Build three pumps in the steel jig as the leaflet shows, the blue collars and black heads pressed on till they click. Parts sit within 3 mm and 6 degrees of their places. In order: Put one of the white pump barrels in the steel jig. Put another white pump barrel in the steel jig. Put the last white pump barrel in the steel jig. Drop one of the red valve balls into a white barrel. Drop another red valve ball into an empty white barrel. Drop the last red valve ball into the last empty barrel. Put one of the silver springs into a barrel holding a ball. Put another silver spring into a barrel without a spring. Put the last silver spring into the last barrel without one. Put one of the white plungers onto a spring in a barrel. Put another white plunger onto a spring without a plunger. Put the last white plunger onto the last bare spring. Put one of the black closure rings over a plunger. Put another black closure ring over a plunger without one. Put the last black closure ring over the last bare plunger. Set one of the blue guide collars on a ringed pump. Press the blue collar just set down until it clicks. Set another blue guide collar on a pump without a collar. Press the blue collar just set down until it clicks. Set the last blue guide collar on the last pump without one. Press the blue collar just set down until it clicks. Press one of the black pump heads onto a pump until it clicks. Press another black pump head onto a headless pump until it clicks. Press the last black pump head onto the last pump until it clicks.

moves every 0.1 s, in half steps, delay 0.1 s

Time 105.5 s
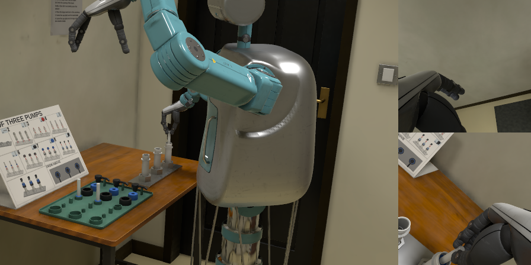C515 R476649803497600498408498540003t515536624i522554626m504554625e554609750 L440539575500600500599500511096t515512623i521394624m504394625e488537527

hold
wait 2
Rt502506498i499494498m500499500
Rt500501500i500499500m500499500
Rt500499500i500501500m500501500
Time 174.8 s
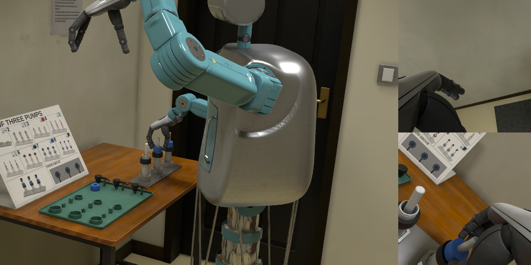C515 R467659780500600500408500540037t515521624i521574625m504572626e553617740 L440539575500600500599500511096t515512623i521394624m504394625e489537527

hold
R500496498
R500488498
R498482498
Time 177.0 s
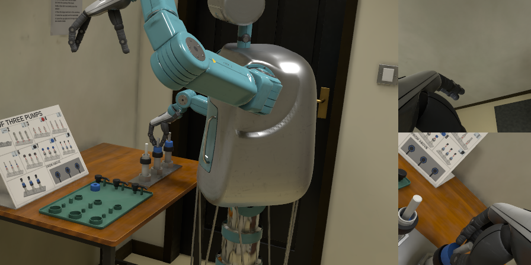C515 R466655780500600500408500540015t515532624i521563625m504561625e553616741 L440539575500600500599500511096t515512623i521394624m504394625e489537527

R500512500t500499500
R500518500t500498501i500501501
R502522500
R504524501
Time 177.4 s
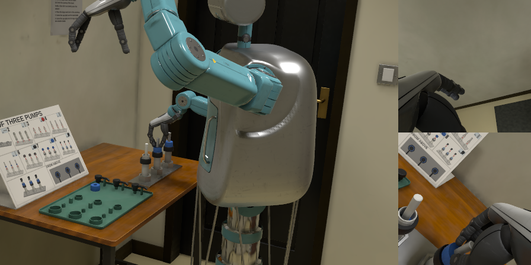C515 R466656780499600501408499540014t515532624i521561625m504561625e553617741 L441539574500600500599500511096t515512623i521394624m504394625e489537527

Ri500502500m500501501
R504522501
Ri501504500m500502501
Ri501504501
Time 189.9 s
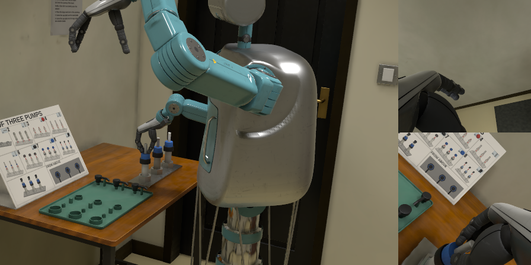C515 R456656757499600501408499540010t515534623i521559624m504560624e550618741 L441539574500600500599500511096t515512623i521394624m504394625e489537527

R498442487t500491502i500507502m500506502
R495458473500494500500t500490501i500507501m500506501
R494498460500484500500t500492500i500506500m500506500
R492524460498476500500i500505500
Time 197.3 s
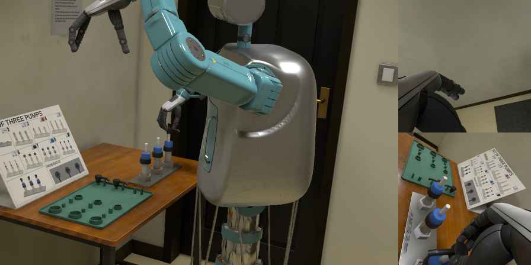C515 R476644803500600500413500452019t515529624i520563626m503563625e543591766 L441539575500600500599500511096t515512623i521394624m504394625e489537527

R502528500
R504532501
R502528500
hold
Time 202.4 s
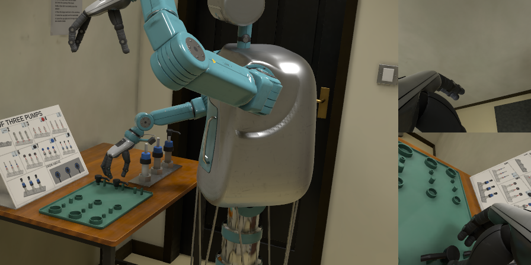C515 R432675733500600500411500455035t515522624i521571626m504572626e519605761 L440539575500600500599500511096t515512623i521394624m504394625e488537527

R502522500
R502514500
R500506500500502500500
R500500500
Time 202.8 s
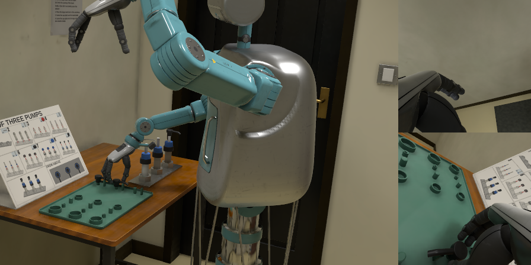C515 R433679733500600500411500455035t515522624i521571626m504572626e519607760 L440539575500600500599500511096t515512623i521394624m504394625e488537527

Rt500503500i500497500m500496500
Rt500505500i500494500m500494500
Rm500494500
Rt500504500i500494500m500494500
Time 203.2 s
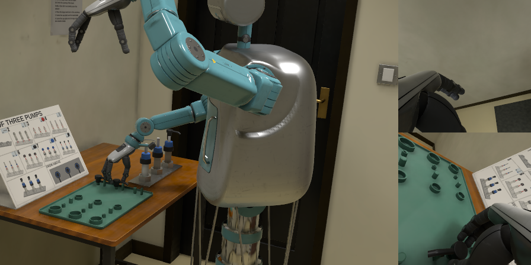C515 R433679733500600500410500456032t515523624i521570626m504570626e519607759 L440539575500600500599500511096t515512623i521394624m504394625e488537527

Rt500504500i500494499m500494499
Rt500504500i500499499m500494499
Rt501505499i499495499m500498499
Rt502518494i499488496m500495497
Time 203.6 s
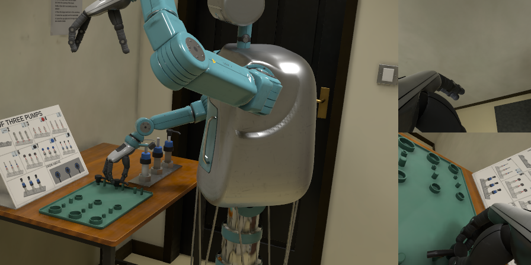C515 R433679733500600500410500456022t515527625i522564625m504563626e519607759 L440539575500600500599500511096t515512623i521394624m504394625e488537527

Rt503527490i499481494m501491496
Rt502521493i499484495m501492497
R500498500t502522493i499483495m500491497
R500484500i499483494
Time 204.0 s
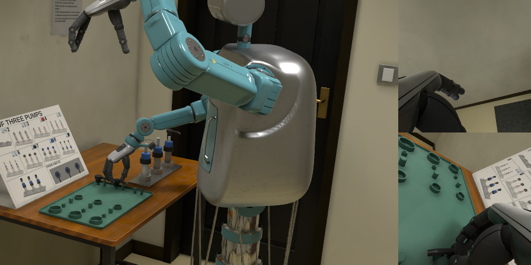C515 R433679733500600500410500456019t516529624i522564625m504563625e519607759 L440539575500600500599500511096t515512623i521394624m504394625e488537527

R500464500t502523492
R502436502t502524491i498483493
R503416505t502525491e509458528
R509404514t502527490i498482493m501491496e513444535
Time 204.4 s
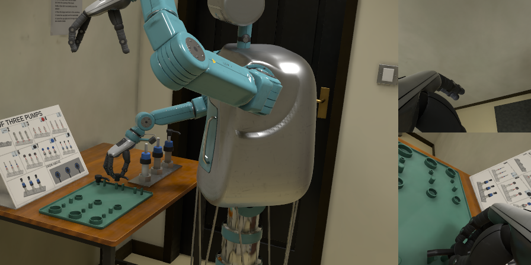C515 R433672733500600500410500456019t515529624i522563625m503562625e520603762 L440539575500600500599500511096t515512623i521394624m504394625e488537527

R518402524t503529488i499479492m501490496e521432539
R529410540t503530488e534434533
R540424555e551454518
R550442569m501489495e565484501
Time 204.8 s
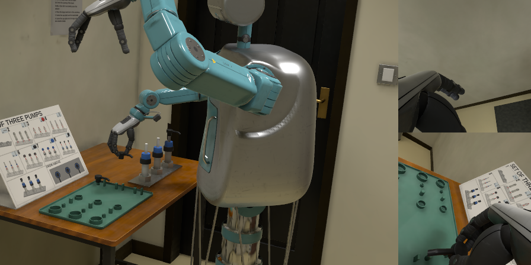C515 R436651738500600500410500456018t515529624i522563625m503563625e525590770 L440539575500600500599500511096t515512623i521394624m504394625e488537527

R556458578
R561472585
R562480590
R562486590
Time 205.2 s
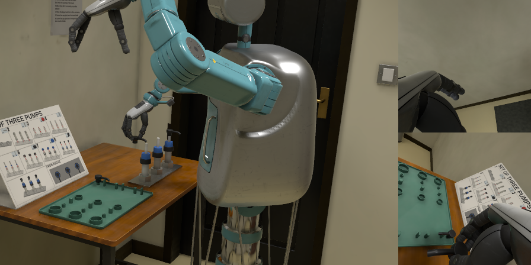C515 R446642751499600500410499456018t515529624i522563625m504563625e540589768 L441539575500600500599500511096t515512623i521394624m504394625e489537527

R562490590
R559498585
R554504576
R538514554500498498500
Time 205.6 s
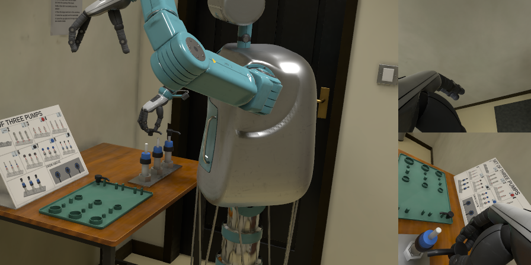C515 R461639772499600500410499456018t515529624i522563625m504563625e549591765 L441539575500600500599500511096t515512623i521394624m504394625e489537527

R522520531
R509514514
R503506505
R500502500
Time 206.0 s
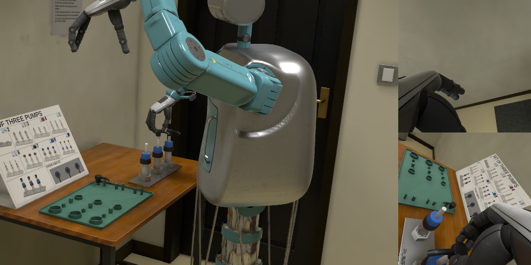C515 R467641780500600499411500455018t515529624i522563625m504563625e550592764 L440539575500600500599500511096t515512623i521394624m504394625e489537527

hold
hold
R498502500
R498506500500496500500
R498510500
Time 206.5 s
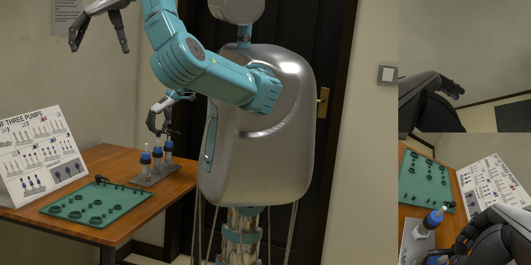C515 R466642780500600500411500455018t515529624i522563625m504563625e550592764 L441539575500600500599500511096t515512623i521394624m504394625e489537527

R500512500500496500500
R500514502
R500516500
R500520500
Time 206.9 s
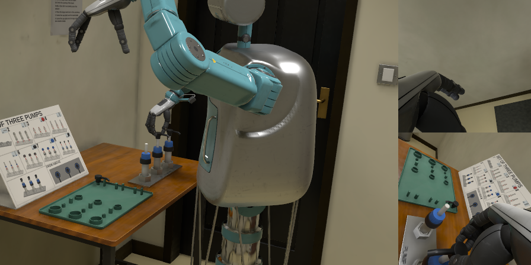C515 R466644780500600500412500452018t515529624i522563625m504562625e549592764 L441539575500600500599500511096t515512623i521394624m504394625e489537527

R502524500e500500500
R502528500
R502530500
R502524502
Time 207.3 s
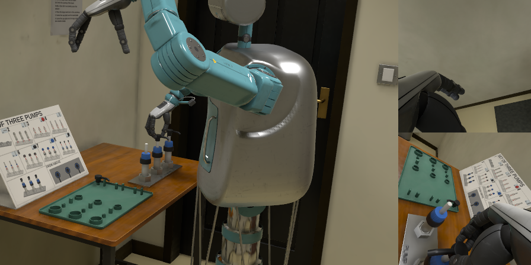C515 R466647780499600500412499452018t515529624i522563625m504562625e549592764 L441539574500600500599500511096t515512623i521394624m504394625e489537527

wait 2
R504516501
R504510501
R504504501
R504502501t502523492i499484494m501492497
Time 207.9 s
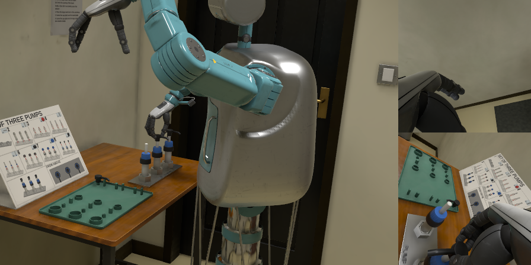C515 R466647780500600500412500452018t515529624i522563625m504562625e549592764 L441539574500600500599500511096t515512623i521394624m504394625e489537527

R502502500t501508498i499494498m500497499
Rt500499500i500501500m500501500
R500502500t500499500
Rt500499500i500502500m500502500
Rt500499500i500502500m500502500
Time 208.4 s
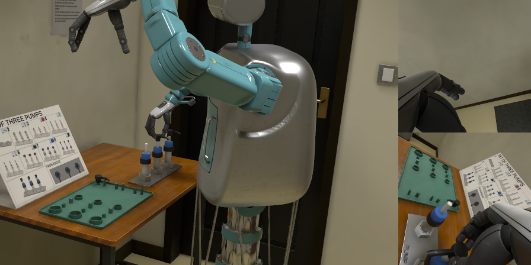C515 R466647780500600500412500452022t515527624i522564626m504563625e549592764 L441539575500600500599500511096t515512623i521394624m504394625e489537527

Rt500496500i500506500m500506500
Rt500495500
Rt500497500i499503500
Ri499501500
R500496500t500501500
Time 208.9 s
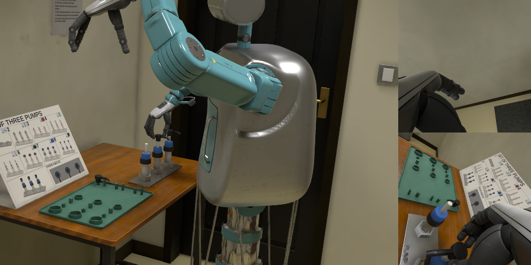C515 R466647780500600500412500452032t515523624i522570626m504569625e549592764 L440539575500600500599500511096t515512623i521394624m504394625e489537527

R500482500
R498466498t500499500i500502500m500502500
R486450489
R472450478i500501500
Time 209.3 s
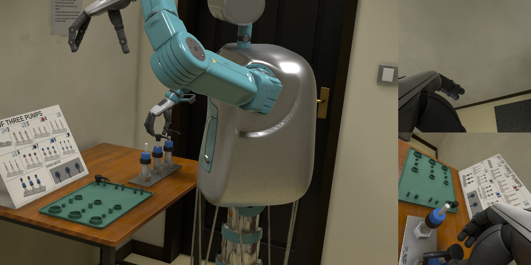C515 R466643780500600500412500452032t515523624i521571626m504570625e549591764 L440539575500600500599500511096t515512623i521394624m504394625e489537527

R450488464500502500500
R432532450
R425552445e448498516
R426556443
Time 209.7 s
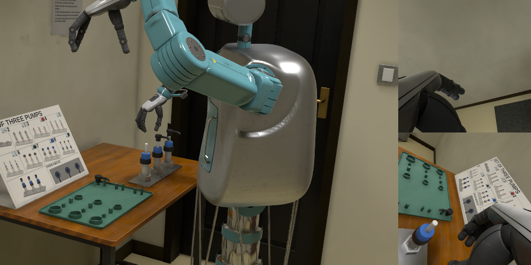C515 R458639774500600500412500453035t515522624i521572626m504572625e544590767 L441539575500600500599500511096t515512623i521394624m504394625e489537527

R426556443500502500500
R424556442
R424556442500502502500
R425556445
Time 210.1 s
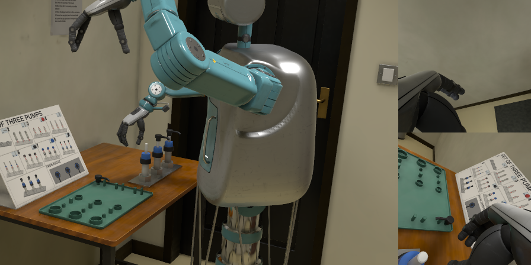C515 R440652760501600500411501454035t515522624i521572626m504572625e529589770 L441539575500600500599500511096t515512623i521394624m504394625e489537527

R427556445500502502500
R427556445
R429554445
R436552451
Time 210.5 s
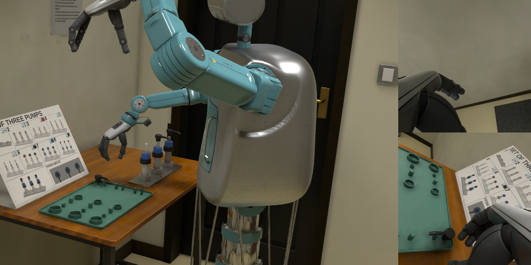C515 R425664749501600500411501455035t515522624i521572626m504572625e513597766 L441539575500600500599500511096t515512623i521394624m504394625e488537527

R454544464502500502500
R472532478
R488516489
R497506495
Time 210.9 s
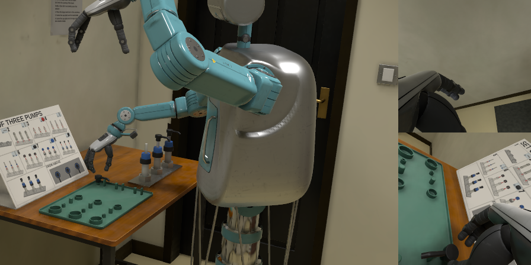C515 R415673741501600500411501455035t515522624i521572626m504572625e503606756 L440539575500600500599500511096t515512623i521394624m504394625e489537527

hold
hold
hold
R500510502
R502522502500502500500
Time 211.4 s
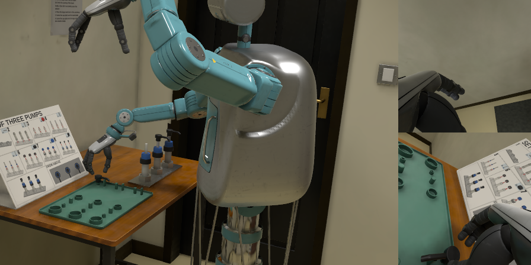C515 R414674740500600500411500455035t515522624i521572626m504572625e503607756 L440539575500600500599500511096t515512623i521394624m504394625e489537527

R502526500
R502522500
R500512500
hold
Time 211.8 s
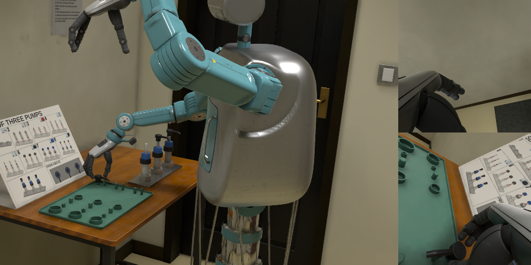C515 R414679741500600500410500456035t515522624i521572626m504572625e503609754 L440539575500600500599500511096t515512623i521394624m504394625e489537527

hold
Rt500502500i500497500m501497500
Rt500505500i500494500m501495500
Rm500495500
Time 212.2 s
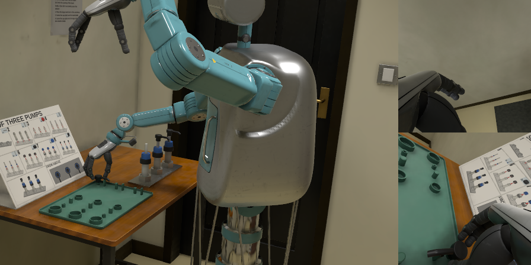C515 R414679741500600500410500456034t515522624i521571626m504571625e502609754 L440539575500600500599500511096t515512623i521394624m504394625e489537527

Rt500504500i500494500m500495500
Rt500503500i500494500m500495500
Rt500503500i500499500m500495500
Rt500499500m500495500
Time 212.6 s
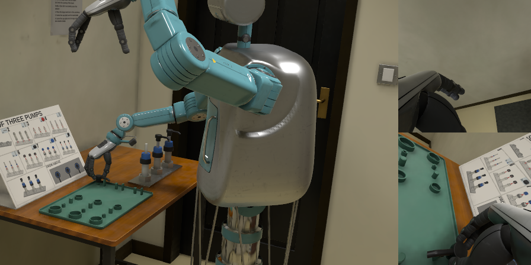C515 R414679741500600500410500456023t515527624i521565626m504564625e502609754 L440539575500600500599500511096t515512623i521394624m504394625e489537527

Rt501506499i500493498m500498499
Rt502518495i499485496m500496498
Rt502524492i499482494m500494496
R502498500t502522493
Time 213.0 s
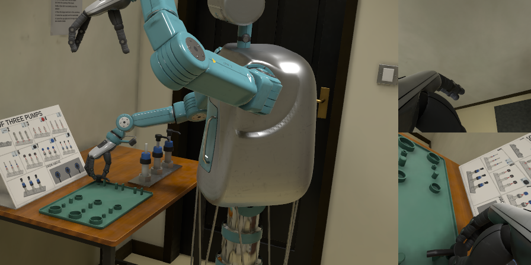C515 R414679741500600500410500456020t515528624i521563626m504563625e502609754 L440539575500600500599500511096t515512623i521394624m504394625e489537527

R504484501t502523493i499482494m501492497
R507464504t502523492
R520440510t502524492
R538426516i499481493m500492497
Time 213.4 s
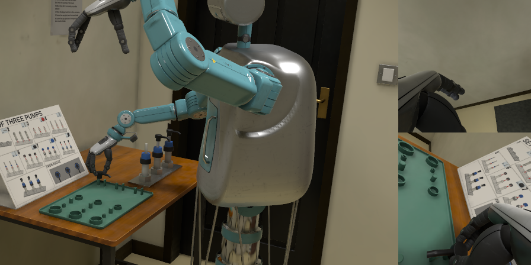C515 R415674741500600500410500456019t515529624i521563626m504563625e504607756 L440539575500600500599500511096t515512623i521394624m504394625e489537527

R559426524t503526490i499480492m500491496
R572430528498500500500t503529488i498479491m500490496e569430554
R578434528t504531487i497478491e578446538
R580436528e586462521
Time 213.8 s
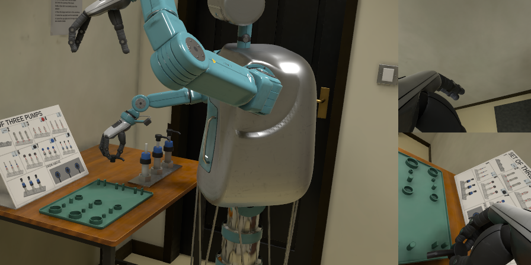C515 R428658746499600500410500456019t515529624i521562626m504562625e516595767 L440539575500600500599500511096t515512623i521394624m504394625e488537527

R582438530e590476507
R583440533i501477491
R581446534
R575456533
